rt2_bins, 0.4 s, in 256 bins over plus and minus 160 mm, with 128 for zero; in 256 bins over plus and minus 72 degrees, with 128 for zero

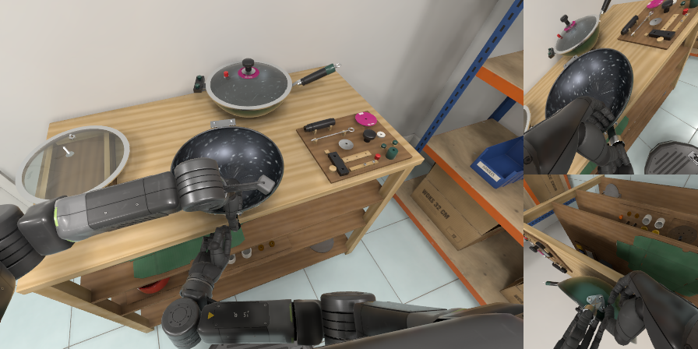R 367 26 59, 86 -30 40, 36 -18 -91, 0, tips 18 35 107, 20 54 108, 7 44 68, -10 41 61, -21 41 54. L 367 -3 90, -23 -7 -97, -96 17 22, 43, tips 16 -17 124, 21 -77 125, 4 -72 125, -12 -71 122, -27 -71 109. Base. Head -10 52. Camera 65 -12 631, 60 -11 -79, -17 -98 0

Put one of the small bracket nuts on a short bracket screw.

0 134 125 130 128 128 128 255 128 128 128 128 128 128 128 128 128 128 128 128 128 128 128 128 128 128 128 128 128 181 128 128 128 128 128 128 128 128 128 128 128 128 128 128 128 128 128 128 128 128
